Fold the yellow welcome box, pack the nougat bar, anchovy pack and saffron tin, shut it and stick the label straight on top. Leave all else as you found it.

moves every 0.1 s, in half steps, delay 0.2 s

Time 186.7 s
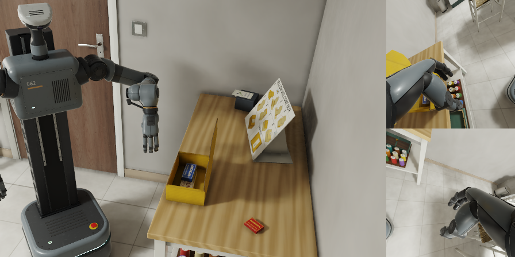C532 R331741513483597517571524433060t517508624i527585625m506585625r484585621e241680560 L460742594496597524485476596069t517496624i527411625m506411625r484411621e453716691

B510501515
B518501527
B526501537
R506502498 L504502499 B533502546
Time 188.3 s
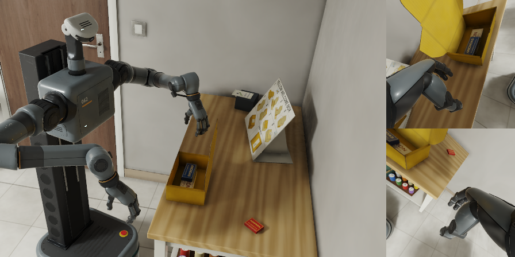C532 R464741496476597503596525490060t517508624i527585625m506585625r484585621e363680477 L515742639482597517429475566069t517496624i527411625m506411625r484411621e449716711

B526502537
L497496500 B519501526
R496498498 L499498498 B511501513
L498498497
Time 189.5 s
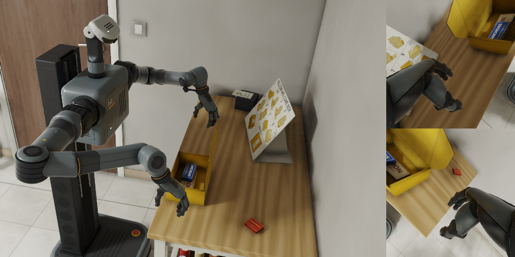C532 R489741502476597499597524503060t517508624i527585625m506585625r484585621e392680471 L522742651480597514421475556069t517496624i527411625m506411625r484411621e448716714

hold
R528502503500494497500t500496500i500504500m500505500r500504500e523538494 B500500500
R557504508502486496500t500491500i501509500m500509500r499509500e552570492
R580508514503478495500e573580496
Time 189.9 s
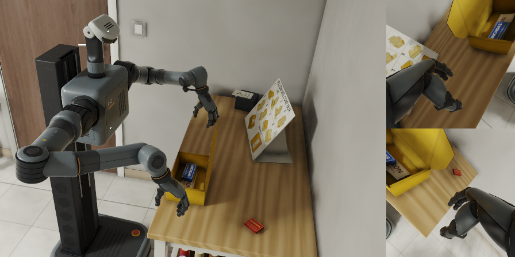C532 R491741503476597499597524504061t517508624i527586625m506586625r484586621e394683471 L522742652480597514421476556069t517496624i527411625m506411625r484411621e448716714

R595510517504476492500
R602508519503474490500
R599506519503474490500
R598506517503474490500
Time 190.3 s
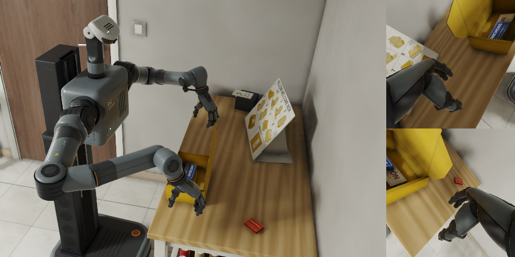C532 R511743505481598498596519522077t517500624i528593625m506594625r483594621e412699471 L522742651480597514421476556069t517496624i527411625m506411625r484411621e448716714

R598508515503476490500
R600508513503476490500
R600508513503476490500
R598508515504476489500
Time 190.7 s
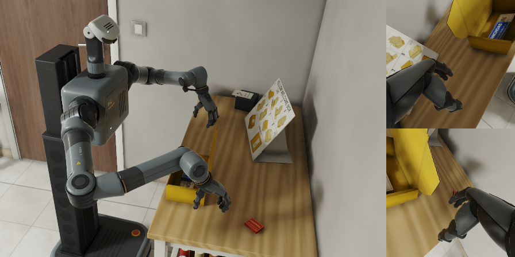C532 R533744509487599498591512540078t517499624i528594625m506594625r483594621e432707478 L522742651480597514421476556069t517496624i527411625m506411625r484411621e448716714

R598510515504476489500
R598510512501474489500
R598508512501476489500
R583506508503480490500
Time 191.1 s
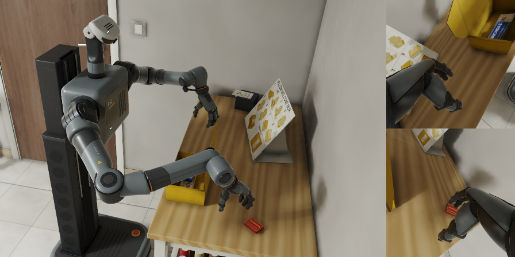C532 R552746512494600499583506556078t517499624i528594625m506594625r483594621e452707490 L522742651480597514421476556069t517496624i527411625m506411625r484411621e448716714

R561506506502486493500
R534504501502492496500
R512502499500498497500
hold
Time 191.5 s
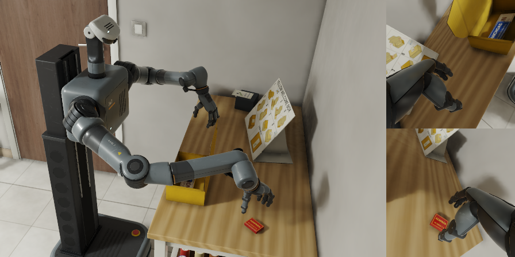C532 R569747514499600500574501567078t517499624i528594625m506594625r483594621e465703502 L522742652480597514421476556069t517496624i527411625m506411625r484411621e448716714

hold
hold
hold
R500530500500504500500
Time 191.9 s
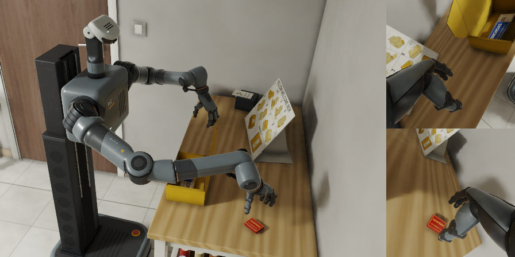C532 R569747514500600500574500567078t517499624i528594625m506594625r483594621e465703502 L522742651480597514421476556069t517496624i527411625m506411625r484411621e448716714

R502560499500508500500
R502576499500512500500
R500574497500512500500
R500562500
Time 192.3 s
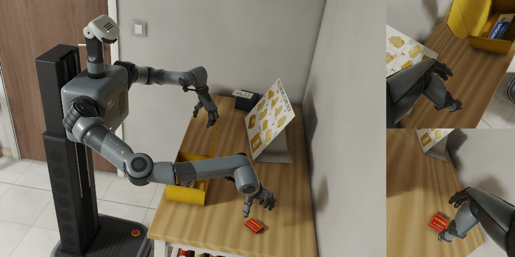C532 R570757514499600500578500563078t517499624i528594625m506594625r483594621e465707504 L522742651480597514421476556069t517496624i527411625m506411625r484411621e448716714

R500544500499502498500
R498536501
R499532498
R499520498
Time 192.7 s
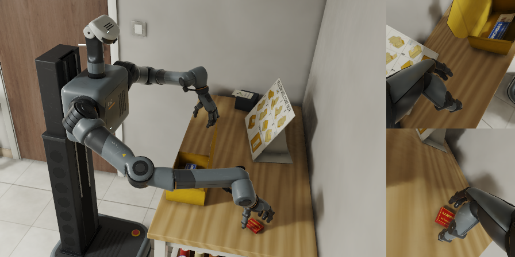C532 R570767514500600500580500560078t517499624i528594625m506594625r483594621e465711507 L522742651480597514421476556069t517496624i527411625m506411625r484411621e448716714

hold
hold
hold
Rt500504500i500496500m500495501r500496500
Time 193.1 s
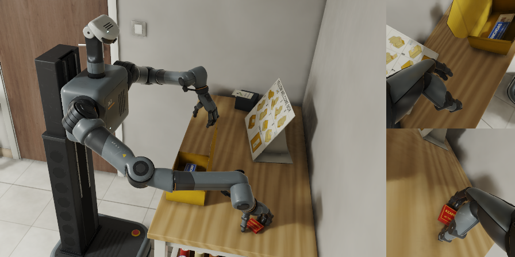C532 R570770514501600500580499560078t517499624i528594625m506593624r483594621e465712507 L522742652480597514421476556069t517496624i527411625m506411625r484411621e448716714

hold
Rt500504500i500496500m500495500r500496500
Rt500504500i500496500m500495500r500496500
Rt500504500i500496500m500495500r500496500
Rt500504500i500496500m500495500r500496500
Rt500504500i500496500m500495500r500495500
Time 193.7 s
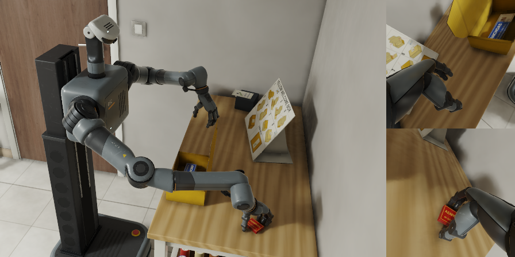C532 R570770514501600500580499560068t517505624i527588625m506589624r484588621e465712507 L522742652480597514421476556069t517496624i527411625m506411625r484411621e448716714

Rt500504500i500495500m500495500r500495500
Rt500504500m500495500r500495500
Rt500504500i500495500m500495500r500495500
Rt500504500i500495500m500495500r500495500
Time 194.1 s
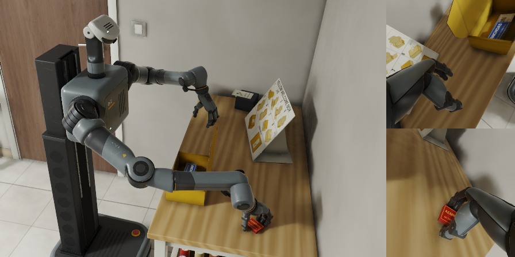C532 R570770514501600500580499560061t517508624i527586625m506585624r484583621e465712507 L522742652480597514421476556069t517496624i527411625m506411625r484411621e448716714

Rt500504500m500495500r500495500
Rt500504500i500495500m500495500r500495500
Rt500504500m500495500r500495500
Rt500505500i500495500m500495500r500495500
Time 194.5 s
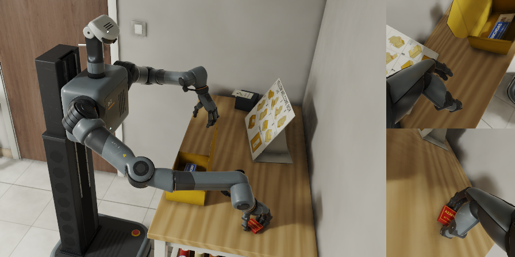C532 R570770514501600500580499560054t517511624i527584625m506578624r485576621e465712507 L522742652480597514421476556069t517496624i527411625m506411625r484411621e448716714

Ri500495500m500495500r501494500
Rt500505500m500496500r501494500
Rt500505500i500495500m500496500r501494500
Rt501500500m500495500r500500499
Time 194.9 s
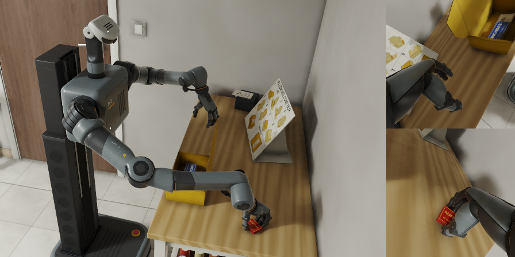C532 R570770514501600500580499560048t517513624i527582625m506573624r485571621e465711507 L522742652480597514421476556069t517496624i527411625m506411625r484411621e448716714

Ri500495500m500501500
Ri500495500
Rt500501500
Ri500495500
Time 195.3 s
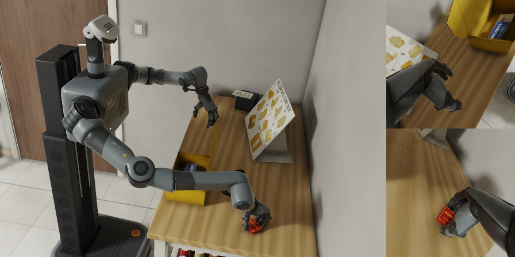C532 R570770514501600500580499560047t517513624i527580625m506573625r485570621e465711507 L522742652480597514421476556069t517496624i527411625m506411625r484411621e448716714

hold
Ri500495500
hold
Ri500495500
Ri499495500
Ri499495500
Ri499494500
hold
Ri499493499
Ri499493499
Ri499493499
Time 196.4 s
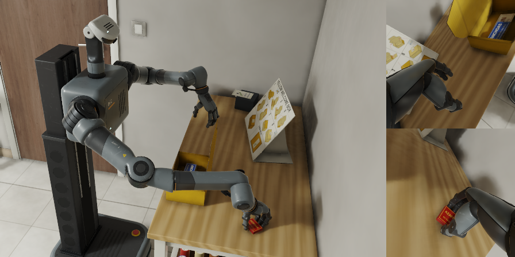C532 R570770514501600500580499560045t517513624i526575625m506573624r485570621e465712507 L522742652480597514421476556069t517496624i527411625m506411625r484411621e448716714

Rt500506500i500497500m500499500
Rt500512499i500495499m500497500
Rt501518497i499491498m500496499r500499500
Rt501517497i499490498m500496499
